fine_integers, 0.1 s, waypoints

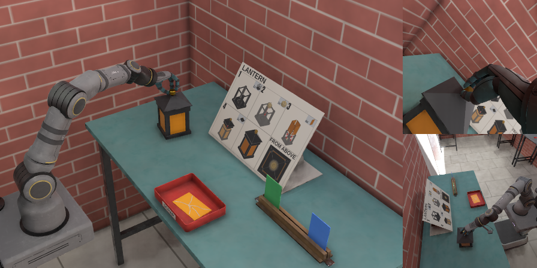R 642 167 174, 36 0 -93, 93 4 36, 13, tips 15 30 103, 18 50 105, 3 61 107. Base. Camera -209 -1207 1101, 48 67 -57, 81 -59 0
64172,16704,17408,19729,20596,3757,1303,1452,2973,10322,1798,4993,10501,296,6079,10671,0,0,0

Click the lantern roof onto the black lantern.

64185,16715,20367,19831,20497,3801,2093,1350,2362,10324,1799,5654,10506,294,6482,10571,-22,62,-1
